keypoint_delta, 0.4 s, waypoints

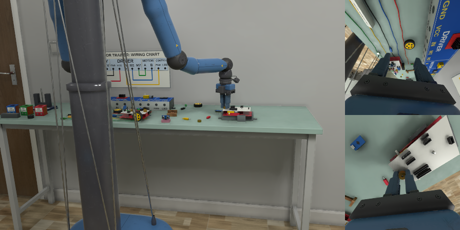R 275 399 1743, 0 100 0, 74 0 -67, 19. L -437 316 1961, 42 89 -18, 55 -9 83, 65. Base. Camera 1270, -1 24 97, 100 3 0

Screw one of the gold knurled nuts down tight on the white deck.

R501500500489501510511501490 L500500500
